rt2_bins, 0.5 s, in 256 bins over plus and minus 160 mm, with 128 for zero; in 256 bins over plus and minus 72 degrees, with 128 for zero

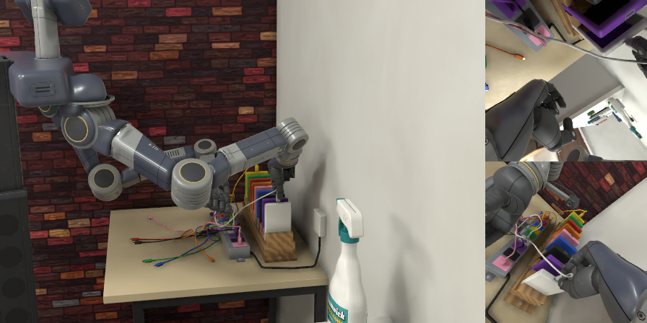R 582 -244 185, 10 7 -99, 24 97 9, 0, tips 14 37 124, 18 55 127, 7 44 64, -10 43 57, -22 41 52. L 427 -250 192, -20 -96 19, 2 19 98, 9, tips 17 -30 106, 17 -65 108, 6 -43 74, -10 -40 66, -22 -39 59. Base. Camera -228 -1751 739, 41 88 -26, 91 -42 -1

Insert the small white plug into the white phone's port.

0 128 128 129 127 128 128 238 128 125 128 127 134 127 128 128 133 127 127 131 128 127 130 128 128 128 128 128 128 231 128 128 128 128 128 128 128 128 128 128 128 128 128 128 128 128 128 128
